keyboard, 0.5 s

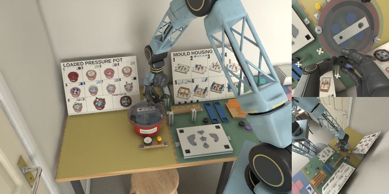R 23 835 994, 0 100 -1, -89 1 45, 23, tips 0 -20 175, 30 9 174, 0 27 179, -30 10 174. Camera 974, -3 64 77, 100 4 0

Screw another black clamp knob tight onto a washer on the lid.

> a2 s1 e55 x15 index 0 -1 0
